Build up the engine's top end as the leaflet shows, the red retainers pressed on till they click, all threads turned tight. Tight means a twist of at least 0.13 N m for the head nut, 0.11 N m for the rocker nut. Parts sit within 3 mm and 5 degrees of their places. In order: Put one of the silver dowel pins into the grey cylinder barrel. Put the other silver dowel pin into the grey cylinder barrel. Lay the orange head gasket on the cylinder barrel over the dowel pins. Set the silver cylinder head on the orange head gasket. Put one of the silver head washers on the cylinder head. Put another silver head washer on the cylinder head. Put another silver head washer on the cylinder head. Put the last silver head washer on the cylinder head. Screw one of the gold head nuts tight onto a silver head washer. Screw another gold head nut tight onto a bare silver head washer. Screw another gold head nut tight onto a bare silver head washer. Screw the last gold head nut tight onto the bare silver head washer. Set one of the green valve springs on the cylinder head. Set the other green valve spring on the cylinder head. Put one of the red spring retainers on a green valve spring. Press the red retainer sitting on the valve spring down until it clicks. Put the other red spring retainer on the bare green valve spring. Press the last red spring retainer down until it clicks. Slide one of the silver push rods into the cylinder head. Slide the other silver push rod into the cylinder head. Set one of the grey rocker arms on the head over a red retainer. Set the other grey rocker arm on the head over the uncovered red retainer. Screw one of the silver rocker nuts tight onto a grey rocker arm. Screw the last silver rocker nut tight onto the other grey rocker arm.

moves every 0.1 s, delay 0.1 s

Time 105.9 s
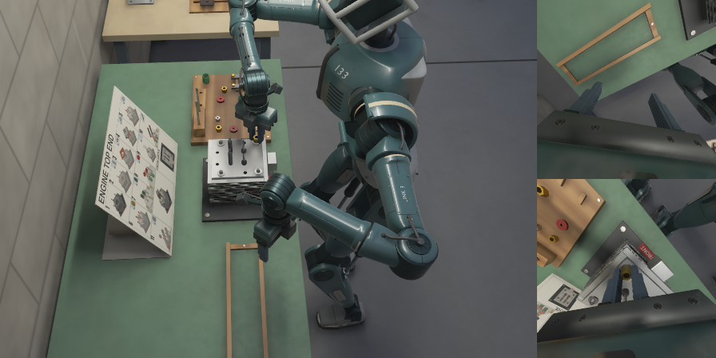C552 R499811535501600499587499450016e489749609 L510795434500600500561500579082e577750402

R500500500500505500500
R500500500500525500493e500498499
R500500500500546500500 Le499504500
R500500500500556500500e500501499
R500500500500559500500
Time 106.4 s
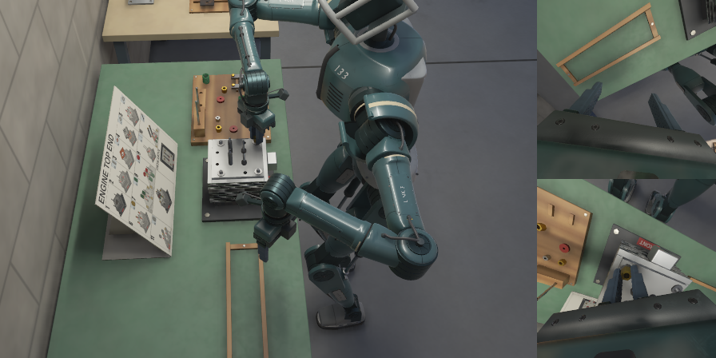C552 R499811535501600499546499411016e488750609 L510795434500600500561500579082e577751402

R500500500500559500500
R500500500500560500500e500502500
R500500500500558500500
R500500500500559500500
R500500500500559500500
